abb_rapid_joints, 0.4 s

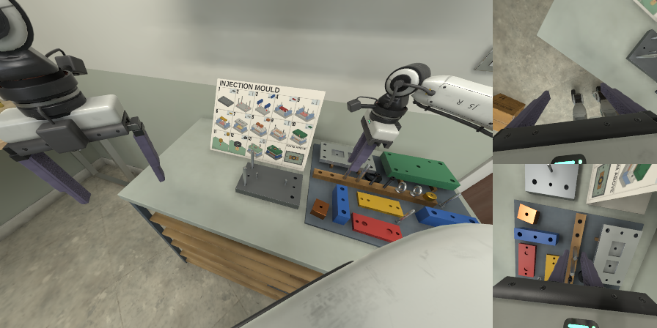R joints 86 91 -81 102 -89 94 -37, 362 -514 106, 0 0 -100, 75 -66 0, 30. L joints 108 31 -87 98 107 -100 69, 436 115 223, 0 0 -100, 0 -100 0, 128. Torso joints 376. Base. Camera 145 -32 488, 65 -28 -70, -39 -92 0
T_ROB_R: MoveAbsJ [85.6,90.8,-81.4,101.7,-89.0,94.4,-37.5], vmax, fine, tool0;
T_ROB_R: g_MoveTo 29.8;
T_ROB_L: MoveAbsJ [107.6,31.0,-86.7,98.2,106.9,-99.8,69.2], vmax, fine, tool0;
T_ROB_L: g_MoveTo 128.0;
Set_torso [376.3];
Set_base [0.0,0.0,0.0];

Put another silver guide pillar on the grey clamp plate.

T_ROB_R: MoveAbsJ [84.0,91.0,-82.5,101.9,-89.5,91.6,-37.5], vmax, fine, tool0;
